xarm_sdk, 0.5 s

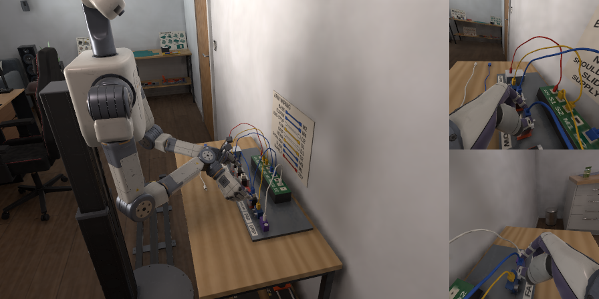R 486 -143 133, 71 0 -71, 0 -100 0, 4, tips 15 33 124, 16 60 126, 7 45 63, -10 43 56, -22 42 51. L 525 167 94, 71 0 -71, 0 -100 0, 6, tips 16 -32 124, 17 -61 125, 7 -45 63, -10 -42 56, -22 -42 51. Base. Camera 213 -1037 850, 18 86 -48, 97 -22 -4
right.set_servo_cartesian([485.9, -143.5, 133.4, -180.0, -44.9, 0.2])
right.set_gripper_position(39)
right.move_thumb(14.8, 33.1, 124.3)
right.move_index(15.5, 59.8, 126.2)
right.move_middle(6.8, 45.2, 62.6)
right.move_ring(-10.1, 42.6, 55.8)
right.move_little(-22.0, 42.1, 50.6)
left.set_servo_cartesian([524.6, 167.5, 93.6, 179.9, -45.1, 0.3])
left.set_gripper_position(57)
left.move_thumb(15.7, -31.5, 124.5)
left.move_index(16.8, -60.8, 125.4)
left.move_middle(6.7, -45.1, 62.9)
left.move_ring(-9.9, -42.1, 56.0)
left.move_little(-22.0, -42.0, 50.5)
base.move(0.0, 0.0, 0.0)

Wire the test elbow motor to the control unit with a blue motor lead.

right.set_servo_cartesian([486.2, -143.5, 133.3, -180.0, -44.9, 0.2])
right.set_gripper_position(0)
right.move_thumb(14.8, 46.1, 120.3)
right.move_index(17.4, 46.8, 122.0)
right.move_middle(6.8, 45.2, 62.4)
right.move_ring(-10.5, 42.1, 56.5)
right.move_little(-21.3, 41.2, 51.3)
left.set_servo_cartesian([523.8, 167.6, 93.8, 180.0, -45.1, 0.2])
left.set_gripper_position(104)
left.move_thumb(15.7, -28.2, 124.4)
left.move_index(16.2, -65.5, 125.4)
left.move_middle(6.7, -43.2, 69.9)
left.move_ring(-9.9, -40.9, 62.0)
left.move_little(-21.0, -40.0, 55.5)
base.move(0.0, -0.1, 0.0)
